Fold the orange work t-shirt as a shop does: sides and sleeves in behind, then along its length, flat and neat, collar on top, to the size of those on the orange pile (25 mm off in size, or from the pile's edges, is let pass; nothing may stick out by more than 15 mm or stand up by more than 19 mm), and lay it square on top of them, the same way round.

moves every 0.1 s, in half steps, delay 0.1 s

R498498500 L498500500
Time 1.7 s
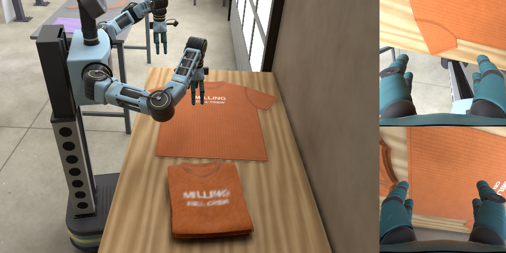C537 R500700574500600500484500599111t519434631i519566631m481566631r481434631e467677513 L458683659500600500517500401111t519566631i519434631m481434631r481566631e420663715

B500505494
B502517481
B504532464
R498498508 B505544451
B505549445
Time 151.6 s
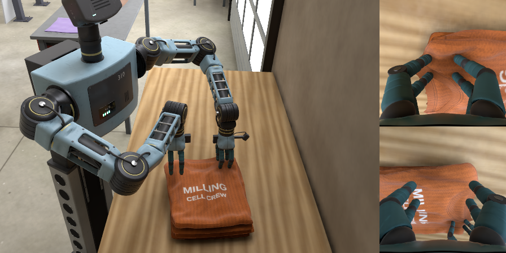C537 R481720487500600500493500600088t519448631i519552631m481552631r481447631e451668417 L529738507501599488508488401036t518526631i519474631m481474631r481526631e505654580

Lr500501500
L496502500
L496500500
Lm500499501
hold
hold
Lt500501501
Lm500498501r500501501
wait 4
L500502500t501500499
L500500500m500497500
L502500500
L504500500r500500499
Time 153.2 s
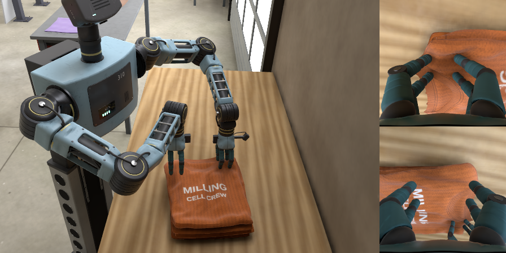C537 R481720487500600500493500600088t519448631i519552631m481552631r481447631e451668417 L529738507501599488508488401036t519526631i519474631m481474631r481527632e505654580

L506502500
L508500500t499500500
L508500500
L508500500
L508500500
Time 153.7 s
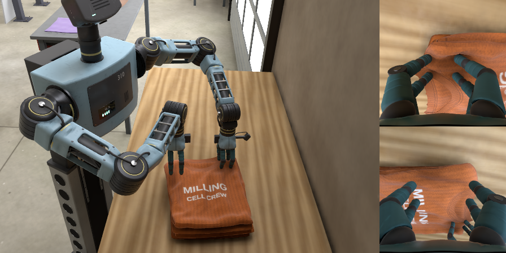C537 R481720487500600500493500600088t519448631i519552631m481552631r481447631e451668417 L531738508501599488508488401036t518527631i519474631m481473631r481526631e506654580

L508500500m500498501
L510500500t500500501r500500501
L508500500
L508500500t500499501m500499501
L508500500
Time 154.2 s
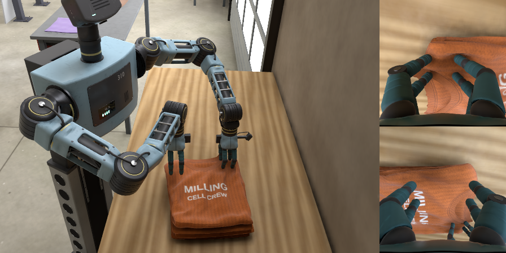C537 R481720487500600500493500600088t519448631i519552631m481552631r481447631e451668417 L532738508501599488508488401036t518527631i519474631m481473631r481526631e506654580

hold
Lm500499500
Lt501500499
L502502500r500501500
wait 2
Lm500499500
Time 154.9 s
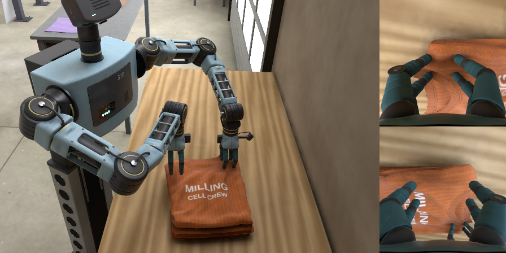C537 R481720487500600500493500600088t519448631i519552631m481552631r481447631e451668417 L533738508501599488508488401035t519526631i519474631m481473631r481526631e506654579

Lm500499500
Lm500499500
Lm500500501
Lt500501500
hold
hold
Lt499500500
Lm500500499
Lr500500499
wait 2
L500494500t500503500i500496500m500496500r500504500
L500490500t500517500i500485500m500482500r500517500
L500484500t501533499i500473500m500466499r500533499
L498480500t501540498i500464500m500455497r500544497
L498474502t501524500i500471500m500471499r500530499
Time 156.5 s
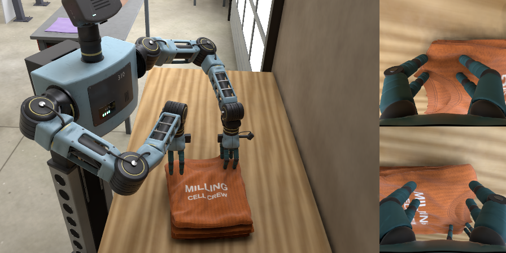C537 R481720487500600500493500600088t519448631i519552631m481552631r481447631e451668417 L534737508501599488508488401062t518541631i519463631m481461631r481539631e506654580

L496472504t500511499m500487499r500514499
L496468508500498500500t500501501m500499501r500501501
L494468514498494502500m500502501
L492466522494482508500
L490466530490472512500
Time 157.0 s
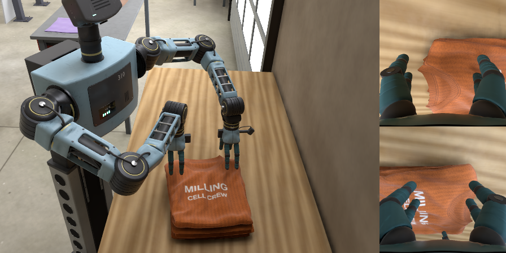C537 R481720487500600500493500600088t519448631i519552631m481552631r481447631e451668417 L534732509501599488509488401111t519567631i519434631m481433631r481567631e505651582

L488468536488464514500
L484470540488462516500
L481474542486460518500
L479478542486460518500
L481482542486460518500
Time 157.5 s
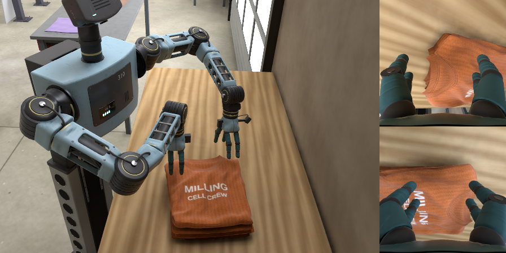C537 R481720487500600500493500600088t519448631i519552631m481552631r481447631e451668417 L531725516496598479533482407111t519566631i519434631m481434631r481566631e498646590

L480484540486460516500
L478486538486460516500
L476488538488460516500
L474490538488460518500
L472490538486462518500
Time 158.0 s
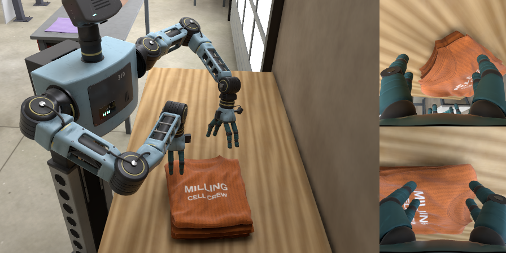C537 R481720487500600500493500600088t519448631i519552631m481552631r481447631e451668417 L527722524492594467561478424111t519566631i519434631m481434631r481566631e489639598

L470490536486460518500
L468490536486460516500
L466492536486460516500
L464494536486460516500
L462494536486460516500e444476517
